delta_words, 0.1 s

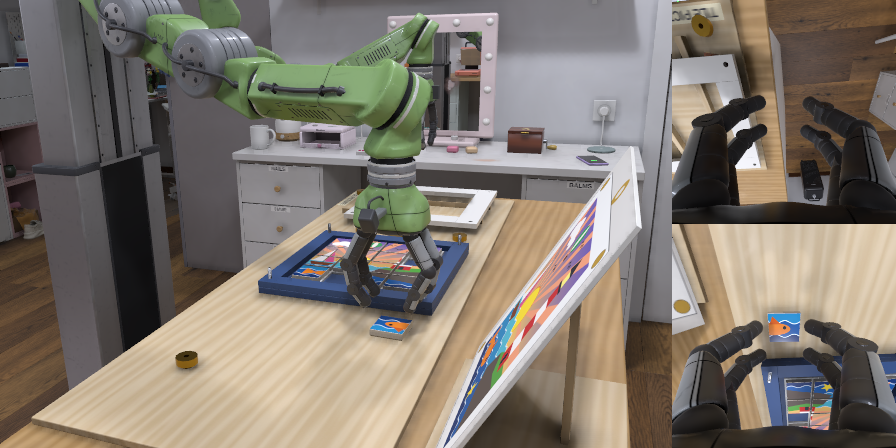R 63 338 797, 0 100 0, -92 0 39, 44, tips 18 -30 147, 18 30 147, -18 30 147, -18 -30 146. L 195 276 1596, 0 100 0, 45 0 89, 39, tips 18 27 147, 18 -28 146, -18 -28 146, -18 28 147. Base. Camera 400, -1 29 96, 100 3 0

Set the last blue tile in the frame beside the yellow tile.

R right 1 away 1 tipaway 0 open 1t500499500i500500500m500501500r500500500 L right 0 tipaway 0t500501500i500500500m500500500r500500500 B500500500
